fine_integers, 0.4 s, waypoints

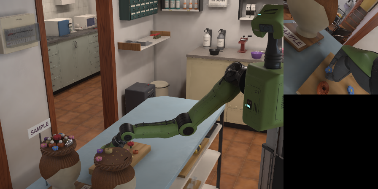R 634 -420 848, 2 -2 -100, 79 -61 3, 9, tips 14 29 125, 16 62 126, 6 43 74, -10 40 66. Base. Camera 979 1012 1734, -33 -88 -33, -93 36 -3
63416,-41962,84775,28002,13707,219,924,1413,2867,12476,1556,6234,12568,613,4349,7354,-988,4040,6553,0,0,0

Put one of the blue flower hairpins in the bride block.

63416,-41962,86275,28085,13527,195,0,1748,5353,11546,1982,3641,11513,619,4355,6835,-987,4044,6120,2,0,2
